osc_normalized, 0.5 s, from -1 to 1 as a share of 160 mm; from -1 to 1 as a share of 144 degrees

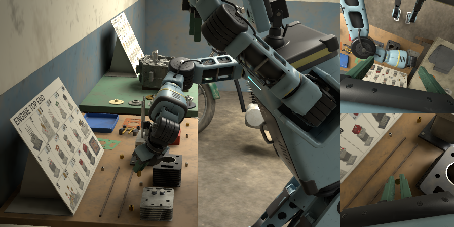R 540 11 77, 39 -41 -82, -74 -68 -1, 14. L 364 -32 528, 0 0 -100, 0 100 0, 110. Base. Camera 570 1441 760, -9 -94 -32, -100 8 3

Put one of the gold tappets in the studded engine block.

[-0.114, -0.730, 0.226, 0.000, -0.002, -0.075, 1.00, 0.000, 0.000, 0.000, 0.000, 0.000, 0.000, -1.00, 0.000, 0.000, 0.000]
